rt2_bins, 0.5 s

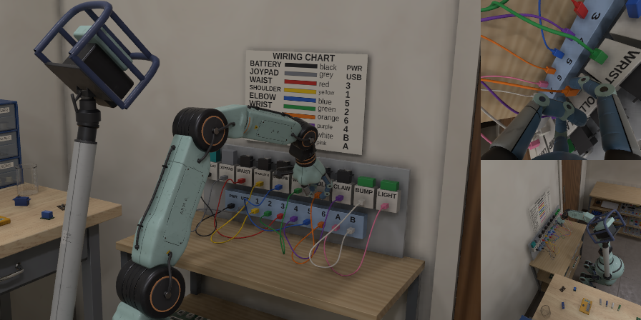R 605 -111 167, 53 4 -85, 85 -4 53, 34, tips 0 28 102, 20 11 146, -20 12 147. Base. Camera -941 -800 652, 83 51 -22, 53 -85 1

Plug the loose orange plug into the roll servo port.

0 127 128 128 130 128 129 217 128 128 128 121 124 129 135 124 128 128 128 128
